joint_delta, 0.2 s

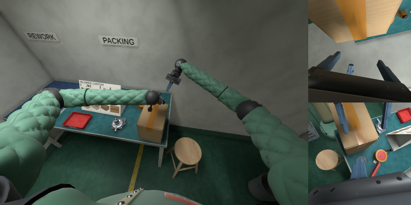R joints 62 26 -63 77 93 -95 62, 843 -44 302, -35 39 -85, 31 91 29, 0. L joints 67 38 -90 119 19 -73 57, 754 28 299, 73 -14 -66, 43 85 29, 110. Torso joints 916. Base. Head 5 46. Camera 148 7 875, 69 6 -72, 8 -100 0

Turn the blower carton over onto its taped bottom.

R496450472420508466501500 L455490477560332440572500 B500500500
